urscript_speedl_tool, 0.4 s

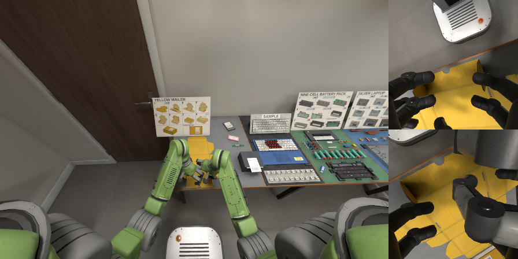R 57 726 319, -23 95 22, -89 -30 35, 49, tips 18 -32 131, 18 32 130, -18 32 130, -18 -32 130. L -10 726 267, 23 95 -20, -89 29 35, 48, tips 18 32 131, 18 -32 131, -18 -32 131, -18 34 131. Base. Camera 811, 0 75 66, 100 0 0

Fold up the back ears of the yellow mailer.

speedl(in_tool([-0.122, -0.009, 0.001, 0.13, 0.13, -0.49]), a=5) # right
rq_move(157) # right
set_thumb([0.000, 0.000, 0.000]) # right
set_index([0.000, 0.000, 0.000]) # right
set_middle([0.000, 0.000, 0.000]) # right
set_ring([0.000, 0.000, 0.000]) # right
speedl(in_tool([-0.095, 0.098, -0.049, -0.13, -0.12, -0.49]), a=5) # left
rq_move(157) # left
set_thumb([0.000, 0.000, 0.000]) # left
set_index([0.000, 0.000, 0.000]) # left
set_middle([0.000, 0.000, 0.000]) # left
set_ring([0.000, 0.000, 0.000]) # left
set_base([0.000, 0.000, 0.000])
